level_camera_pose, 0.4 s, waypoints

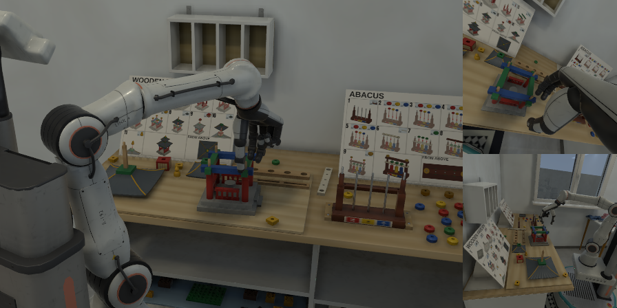R 51 568 1300, -5 100 0, 44 2 90, 64, tips 22 19 177, 34 106 178, 9 103 178, -14 57 94, -31 56 85. Base. Camera 751, 0 39 92, 100 -1 0
R513642575495600500544502590064t500500500i500500500m500500500r500500500l500500500 B500500500

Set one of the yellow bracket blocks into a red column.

R520645570498600500558501582042t500512499i500491500m500494500
